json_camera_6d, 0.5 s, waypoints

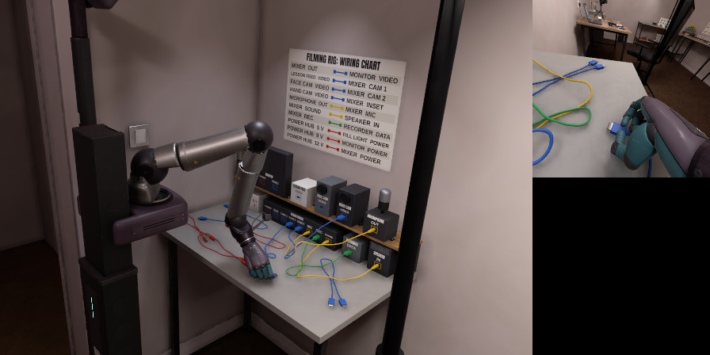R 13 348 1551, 35 84 42, 31 32 -89, 1, tips 20 35 102, 19 58 103, 7 43 71, -9 40 64, -21 39 58. Base. Camera 858, 5 -94 -34
{"arm": {"position": [0.013, 0.348, 1.551], "rotation": [0.883, -0.445, 0.148, 0.311, 0.320, -0.895], "gripper": 0.001, "thumb": [0.020, 0.035, 0.102], "index": [0.019, 0.058, 0.103], "middle": [0.007, 0.043, 0.071], "ring": [-0.009, 0.040, 0.064], "little": [-0.021, 0.039, 0.058]}, "base": [0.000, 0.000, 0.000]}

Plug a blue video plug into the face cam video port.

{"arm": {"position": [0.010, 0.353, 1.553], "rotation": [0.885, -0.441, 0.148, 0.315, 0.334, -0.889], "gripper": 0.000, "thumb": [0.018, 0.035, 0.105], "index": [0.018, 0.059, 0.106], "middle": [0.007, 0.043, 0.066], "ring": [-0.010, 0.040, 0.059], "little": [-0.021, 0.039, 0.054]}, "base": [0.000, 0.000, 0.001]}
